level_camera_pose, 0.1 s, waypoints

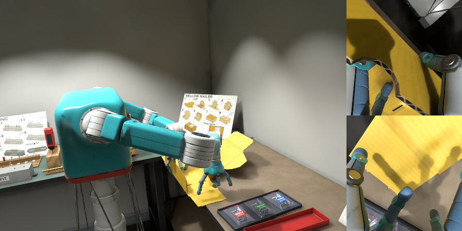R 124 597 1018, 0 100 0, 95 0 32, 126, tips 0 -73 123, 96 0 108, 0 73 123, 7 0 111. L -28 626 1271, 1 100 0, -95 1 -32, 59, tips 0 37 123, 36 0 123, 0 -35 123, -37 0 123. Base. Camera 1461, -2 26 97, 100 8 0
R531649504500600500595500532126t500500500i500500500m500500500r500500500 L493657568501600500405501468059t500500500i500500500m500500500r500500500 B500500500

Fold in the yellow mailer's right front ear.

R520651490500600499595500532126t500501500i503500498 L493660568501600500405501468043t500488497i512500503m500496500r495500502 B500500499
